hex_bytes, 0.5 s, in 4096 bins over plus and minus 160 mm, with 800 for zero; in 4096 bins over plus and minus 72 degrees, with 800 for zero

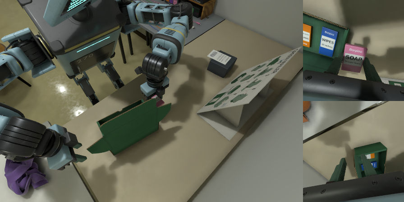R -250 520 156, 17 98 13, -52 -2 86, 40. L -2 598 411, -1 100 0, 79 1 61, 52. Base. Camera 714, -3 83 56, 100 3 0

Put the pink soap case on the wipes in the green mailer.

800800800800800800A3579E3398558018028988C1800800800
